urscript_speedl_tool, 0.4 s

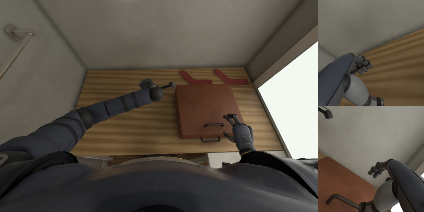R 320 547 175, -2 77 64, -3 -64 77, 68, tips 15 6 125, 24 88 126, 7 88 126, -10 40 66, -22 39 60. L -56 621 429, -5 98 19, 40 19 -90, 74, tips 15 -3 124, 21 -91 125, 4 -91 125, -12 -92 122, -28 -93 108. Base. Head 0 63. Camera 1588, 0 89 45, 100 0 0

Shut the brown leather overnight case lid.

speedl(in_tool([0.000, 0.040, -0.044, 0.11, 0.00, 0.00]), a=5) # right
rq_move(14) # right
set_thumb([0.000, -0.029, -0.002]) # right
set_index([0.000, 0.029, -0.002]) # right
set_middle([0.000, 0.030, -0.002]) # right
set_ring([0.000, 0.000, 0.000]) # right
set_little([0.000, 0.000, 0.000]) # right
speedl(in_tool([0.000, 0.000, 0.000, 0.00, 0.00, 0.00]), a=5) # left
rq_move(17) # left
set_thumb([0.000, 0.020, 0.000]) # left
set_index([0.000, -0.021, 0.000]) # left
set_middle([-0.001, -0.018, 0.000]) # left
set_ring([0.000, -0.021, 0.000]) # left
set_little([0.000, -0.013, -0.008]) # left
set_base([0.000, 0.000, 0.000])
set_head([0.00, 0.00])
